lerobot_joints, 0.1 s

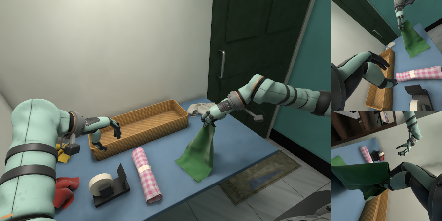R joints 70 30 -47 109 70 -69 5, 500 88 971, 50 21 -84, 0 97 23, 0, tips 14 36 105, 20 44 106, 2 38 105. L joints 45 85 -16 80 151 -93 -27, 519 415 1021, 8 -15 -99, -49 85 -17, 39, tips 13 -13 104, 18 -65 105, 3 -66 105. Torso joints 197. Base. Camera 98 397 1370, 77 -30 -56, -42 -91 -8
{"right_j1.pos": 70.3, "right_j2.pos": 30.0, "right_j3.pos": -47.1, "right_j4.pos": 109.4, "right_j5.pos": 70.3, "right_j6.pos": -68.5, "right_j7.pos": 5.2, "right_grip.pos": 0, "right_thumb_x.pos": 14.4, "right_thumb_y.pos": 35.6, "right_thumb_z.pos": 104.8, "right_index_x.pos": 20.0, "right_index_y.pos": 44.1, "right_index_z.pos": 106.1, "right_middle_x.pos": 2.3, "right_middle_y.pos": 37.6, "right_middle_z.pos": 105.4, "left_j1.pos": 44.9, "left_j2.pos": 84.8, "left_j3.pos": -16.4, "left_j4.pos": 80.0, "left_j5.pos": 150.7, "left_j6.pos": -92.5, "left_j7.pos": -26.8, "left_grip.pos": 49, "left_thumb_x.pos": 12.7, "left_thumb_y.pos": -13.3, "left_thumb_z.pos": 104.2, "left_index_x.pos": 17.5, "left_index_y.pos": -65.1, "left_index_z.pos": 105.1, "left_middle_x.pos": 3.4, "left_middle_y.pos": -65.5, "left_middle_z.pos": 105.0, "t1.pos": 197.1, "forward.pos": 0.0, "left.pos": 0.0, "turn_left.pos": 0.0}

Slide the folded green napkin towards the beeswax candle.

{"right_j1.pos": 67.8, "right_j2.pos": 31.5, "right_j3.pos": -46.9, "right_j4.pos": 110.4, "right_j5.pos": 69.8, "right_j6.pos": -66.8, "right_j7.pos": 3.4, "right_grip.pos": 1, "right_thumb_x.pos": 15.6, "right_thumb_y.pos": 57.4, "right_thumb_z.pos": 94.9, "right_index_x.pos": 15.7, "right_index_y.pos": 27.2, "right_index_z.pos": 98.9, "right_middle_x.pos": 4.2, "right_middle_y.pos": 31.5, "right_middle_z.pos": 101.1, "left_j1.pos": 44.9, "left_j2.pos": 84.8, "left_j3.pos": -16.5, "left_j4.pos": 80.0, "left_j5.pos": 150.7, "left_j6.pos": -92.5, "left_j7.pos": -26.8, "left_grip.pos": 49, "left_thumb_x.pos": 12.8, "left_thumb_y.pos": -13.8, "left_thumb_z.pos": 104.1, "left_index_x.pos": 17.5, "left_index_y.pos": -64.9, "left_index_z.pos": 105.1, "left_middle_x.pos": 3.4, "left_middle_y.pos": -64.8, "left_middle_z.pos": 104.9, "t1.pos": 197.2, "forward.pos": 0.0, "left.pos": 0.0, "turn_left.pos": 0.0}
